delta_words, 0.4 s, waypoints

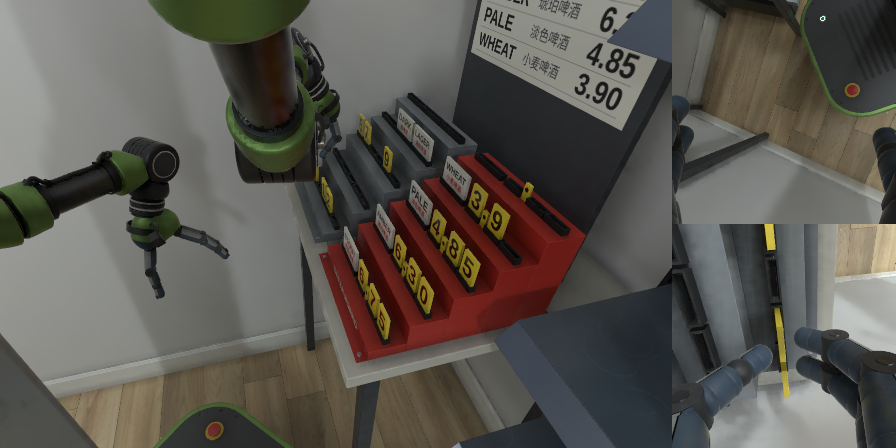R -43 445 827, -9 99 4, -96 -8 -27, 16, tips 0 -17 145, 12 16 147, -12 16 146. L -291 577 566, 44 89 -13, -82 35 -46, 126, tips 0 75 145, 12 -74 147, -12 -74 147. Base. Camera 549, 1 62 78, 100 -1 0

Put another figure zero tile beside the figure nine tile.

R left 2 down 22 away 3 tipaway 0 close 1t500501500i500499500m500500500 L right 0 tipaway 0 B500500500
